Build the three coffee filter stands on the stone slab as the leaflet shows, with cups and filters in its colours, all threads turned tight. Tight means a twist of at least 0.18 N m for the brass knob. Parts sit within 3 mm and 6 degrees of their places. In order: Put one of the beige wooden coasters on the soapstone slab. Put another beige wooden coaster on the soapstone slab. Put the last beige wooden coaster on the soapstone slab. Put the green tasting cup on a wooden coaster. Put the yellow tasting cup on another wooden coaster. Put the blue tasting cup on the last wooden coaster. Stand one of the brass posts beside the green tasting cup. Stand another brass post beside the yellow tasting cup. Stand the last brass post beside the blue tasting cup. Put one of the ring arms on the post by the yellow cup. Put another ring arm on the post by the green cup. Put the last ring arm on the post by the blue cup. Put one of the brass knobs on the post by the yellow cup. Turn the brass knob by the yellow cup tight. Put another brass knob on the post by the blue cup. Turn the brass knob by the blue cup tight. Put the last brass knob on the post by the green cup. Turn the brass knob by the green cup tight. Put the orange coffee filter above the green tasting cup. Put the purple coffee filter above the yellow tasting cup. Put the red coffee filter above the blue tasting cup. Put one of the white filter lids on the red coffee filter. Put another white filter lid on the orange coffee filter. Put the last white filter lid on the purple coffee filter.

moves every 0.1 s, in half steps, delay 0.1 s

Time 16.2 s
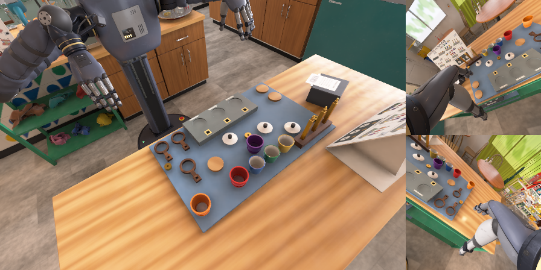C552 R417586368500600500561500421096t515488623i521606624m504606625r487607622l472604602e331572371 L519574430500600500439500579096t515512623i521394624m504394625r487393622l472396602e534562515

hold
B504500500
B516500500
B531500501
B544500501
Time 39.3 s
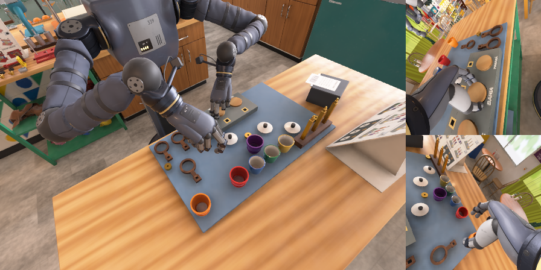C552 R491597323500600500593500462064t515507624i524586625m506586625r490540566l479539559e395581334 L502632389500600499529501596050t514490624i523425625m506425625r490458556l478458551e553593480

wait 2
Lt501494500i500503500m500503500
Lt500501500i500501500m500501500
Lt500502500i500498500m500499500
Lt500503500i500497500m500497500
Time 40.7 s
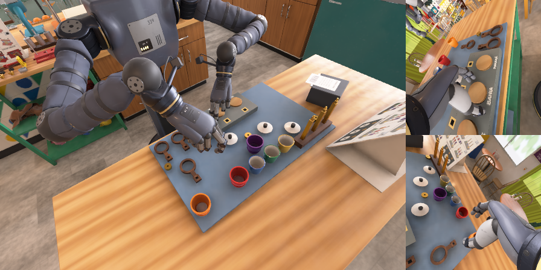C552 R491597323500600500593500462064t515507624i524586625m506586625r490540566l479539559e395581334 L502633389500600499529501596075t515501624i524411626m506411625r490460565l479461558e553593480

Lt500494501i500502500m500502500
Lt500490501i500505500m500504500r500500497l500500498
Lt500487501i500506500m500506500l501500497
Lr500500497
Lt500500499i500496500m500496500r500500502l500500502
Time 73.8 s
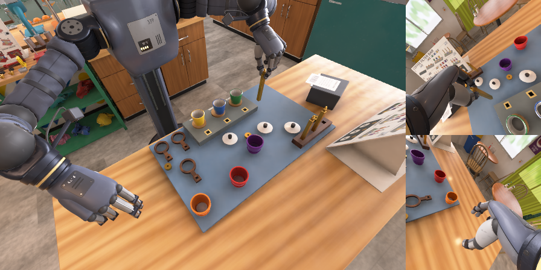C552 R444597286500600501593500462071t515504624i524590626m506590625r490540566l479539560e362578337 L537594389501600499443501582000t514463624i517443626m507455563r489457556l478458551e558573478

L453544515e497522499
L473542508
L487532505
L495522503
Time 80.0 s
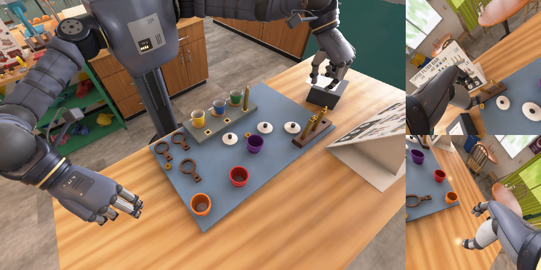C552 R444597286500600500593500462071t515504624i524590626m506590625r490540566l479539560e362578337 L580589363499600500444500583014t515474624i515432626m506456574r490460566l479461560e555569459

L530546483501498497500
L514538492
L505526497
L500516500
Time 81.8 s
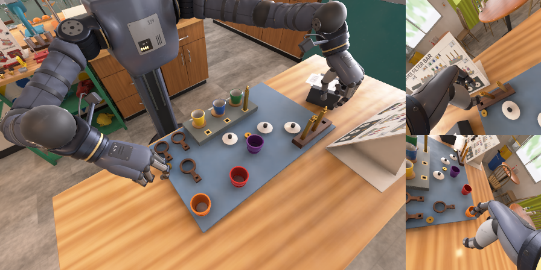C552 R456600308495600500600505501065t515508624i524588626m506587625r490540566l479539560e368581336 L587601359500600500443500582014t515474624i515432626m506456574r490460566l479461560e553572455

R556512597505448504500t500505500i500497500m500497500r500500499l500500499e555508492
R558512596505448504500t500496500i500499500m500502500r500500501l500500501e565510493
R558514596506450506500
R558512596506450506500
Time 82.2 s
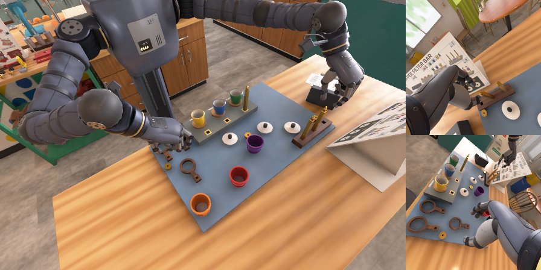C552 R468603329491600500592508540061t515510625i524586626m506585625r490540566l478539559e380583335 L587601359500600500443500582014t515474624i515432626m506456574r490460566l479461560e553572455

R558512596507450505500
R558512596507450505500
R556514597507448505500
R556514597507448505500
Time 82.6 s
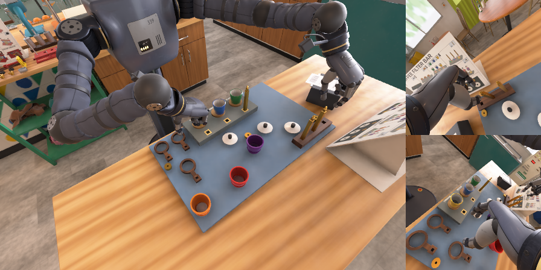C552 R481606350487599500569509571064t515507624i524586626m506587625r490541566l478539560e398586336 L587601359500600500443500582014t515474624i515432626m506456574r490460566l479461560e553572455

R559514598507450505500
R558516596509450504500
R556516595509450504500e593484535
R552518588509454504500e581464530
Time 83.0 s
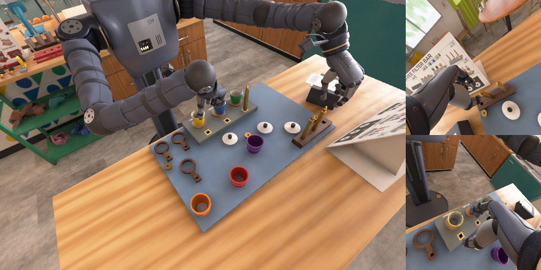C552 R493609371483598501536506593064t515507624i524586626m506587625r490541566l478539560e420587342 L587601359500600500443500582014t515474624i515432626m506456574r490460566l479461560e553572455

R546518578508460502500e576464533
R537518562506468503500e562474534
R528516546505476502500e548478528
R516514528503486501500
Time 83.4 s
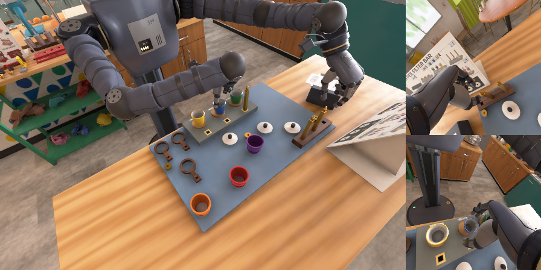C552 R503614388479598501507501600064t515507624i524586626m506587625r490541566l478539560e439579351 L587601359500600500443500582014t515474624i515432626m506456574r490460566l479461560e553572455

R507510512502494499500
R502506503
R500502500
R500502500500500500500
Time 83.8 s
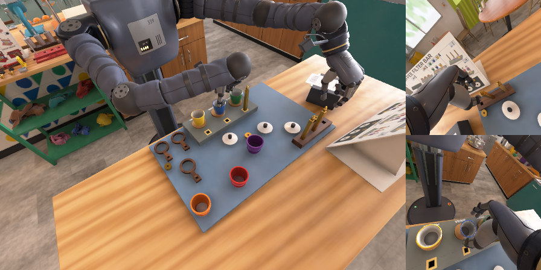C552 R504615390479598501504500600064t515507624i524586626m506587625r490541566l478539560e440579353 L587601359500600500443500582014t515474624i515432626m506456574r490460566l479461560e553572455

hold
hold
hold
hold
R500516500
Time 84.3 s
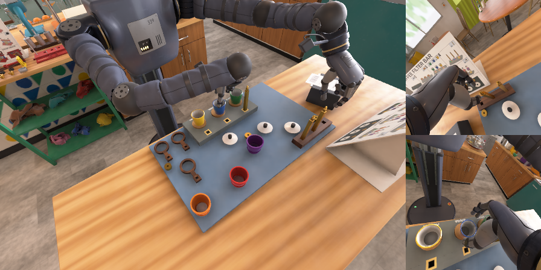C552 R504616390479598501504500600064t515507624i524586626m506587625r490541566l478539560e440580353 L587601359500600500443500582014t515474624i515432626m506456574r490460566l479461560e553572455

R502532499
R501534497
R501526497t500504500i500497500m500496500
R500518500t500512500i500490500m500488500
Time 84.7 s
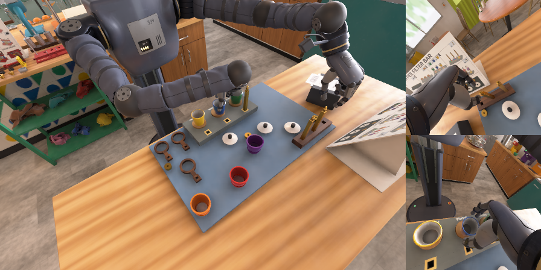C552 R504621389479598501504500600064t515507624i524586626m506587625r490541566l478539560e440582354 L587601359500600500443500582014t515474624i515432626m506456574r490460566l479461560e553572455

R501510502i500490500m500488500
R500504500t500505500i500494500m500497500
Rt500504499i500498499m500498499r500500499l501500499
Rt500508499i499497499m500497499r500500497l501500497
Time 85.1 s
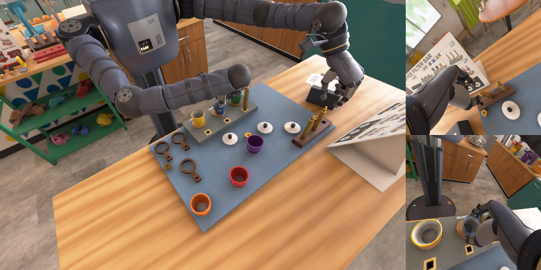C552 R504623390479598501504500600046t515517625i524577626m506577625r490541566l478539560e440583354 L587601359500600500443500582014t515474624i515432626m506456574r490460566l479461560e553572455

Rt501511498i499496499m500494499
Rt501509499m500495499r500500497
Rt501510499i500494500m500494499r500500497l500500498
Rl501500498
Rt500511498i500493499m500493498r500500497l501501498
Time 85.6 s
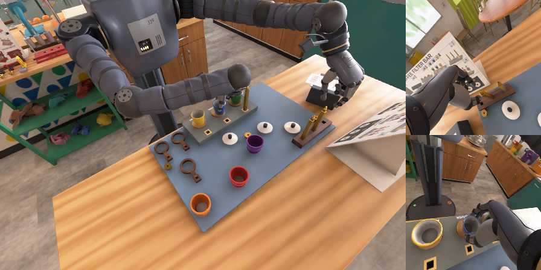C552 R504623389479598501504500600043t515519624i524577625m506576625r490540562l479539556e440584354 L587601359500600500443500582014t515474624i515432626m506456574r490460566l479461560e553572455

Rm500494499r500500497l500501498
hold
R498498501i499495499r500501497l500500498
R497488502
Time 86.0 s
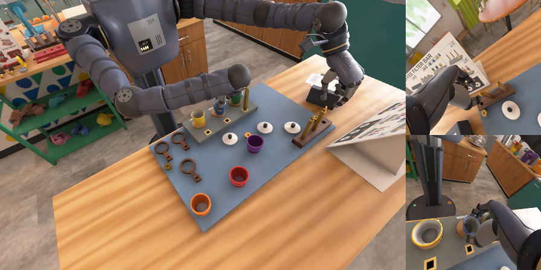C552 R504623389479598501504500600042t515518624i524576625m506575625r490540559l479540554e440583354 L587601359500600500443500582014t515474624i515432626m506456574r490460566l479461560e553572455

R492480502t501511498l500501498
R492482502
R492490502r499501499
R496498500
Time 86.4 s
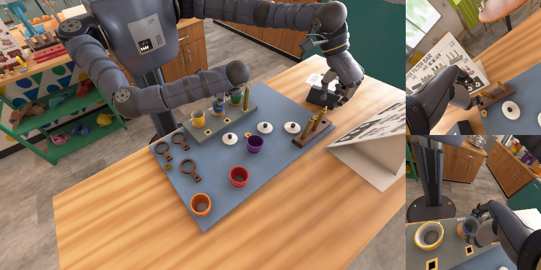C552 R503620390479598501504500600042t515518624i524576625m506575625r490541557l478541552e439583353 L587601359500600500443500582014t515474624i515432626m506456574r490460566l479461560e553572455

hold
R500502500
hold
hold
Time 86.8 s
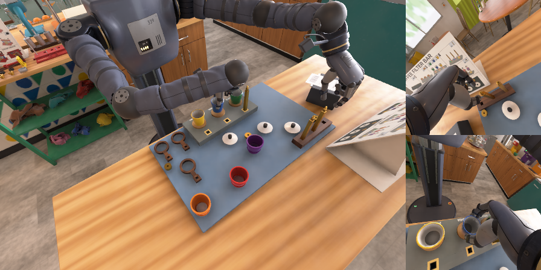C552 R502620390479598501504500600042t515518624i524576625m506575625r490542556l478541551e439583353 L587601359500600500443500582014t515474624i515432626m506456574r490460566l479461560e553572455

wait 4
R502508499
R505516497
R503516498t502511498r500501499
R502510499
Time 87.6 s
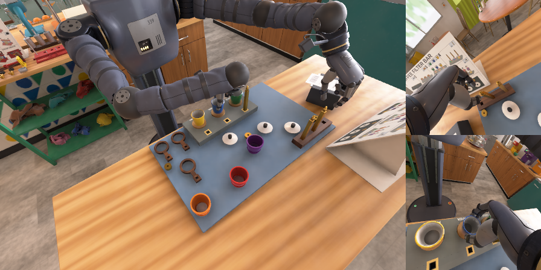C552 R503622390479598501504500600042t515518624i524576625m506575625r490542556l478541551e439584353 L587601359500600500443500582014t515474624i515432626m506456574r490460566l479461560e553572455

hold
hold
hold
R500498500
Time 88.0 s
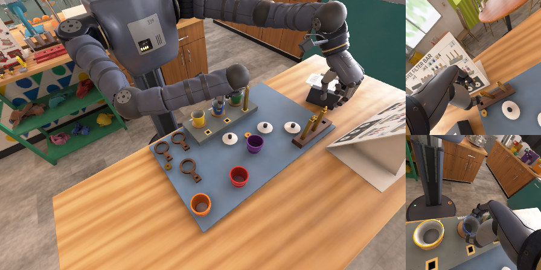C552 R503624389479598501504500600042t516518624i524576625m506575625r490543556l478541551e439584354 L587601359500600500443500582014t515474624i515432626m506456574r490460566l479461560e553572455

R500496500
hold
hold
R500502500
hold
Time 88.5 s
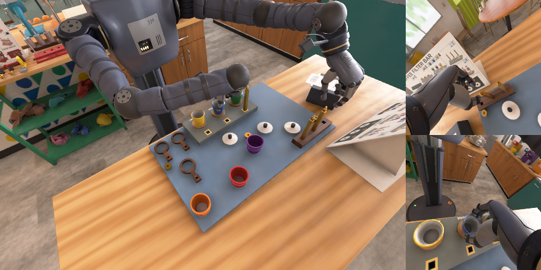C552 R503623389479598501504500600042t516518624i524576625m506575625r490543556l478541551e439584354 L587601359500600500443500582014t515474624i515432626m506456574r490460566l479461560e553572455

hold
hold
hold
R498500501t500506500i500497500m500497499 L498522501
Rt500501500i500499500m500499500 L498544501498500501500
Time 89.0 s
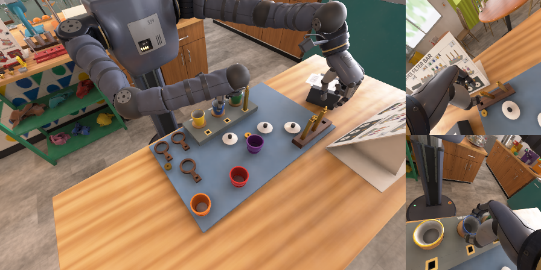C552 R503623389479598501504500600042t516518624i524576625m506575625r490543556l478541551e439584354 L587601359500600500443500582014t515474624i515432626m506456574r490460566l479461560e553572455

Rt500499500i500502500m500502500 L501550502
R500496500t500498500i500503500m500503500 L501544502t500496500i500505500
R500478500t500497500i500504500m500504500 L500530500i500506500
R497452499t500500499i499500500m500500499e502472492 L500516500t500496500i500506500
